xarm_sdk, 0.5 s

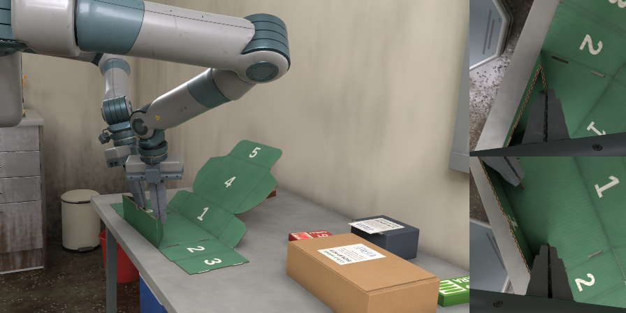R 440 -58 61, 20 18 -96, 83 -55 7, 2. L 446 80 61, 19 -19 -96, 87 49 7, 2. Base. Camera -39 -1078 434, 55 81 -19, 83 -56 4
right.set_servo_cartesian([440.4, -58.2, 60.7, 175.7, -14.9, 57.5])
right.set_gripper_position(12)
left.set_servo_cartesian([445.7, 79.6, 60.7, 175.6, 14.9, 118.0])
left.set_gripper_position(12)
base.move(0.0, 0.0, 0.0)

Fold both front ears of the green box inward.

right.set_servo_cartesian([458.3, -112.4, 68.3, 180.3, -25.7, -2.8])
right.set_gripper_position(105)
left.set_servo_cartesian([467.9, 132.7, 68.4, 180.2, 25.6, 178.1])
left.set_gripper_position(105)
base.move(0.2, 0.0, 0.0)
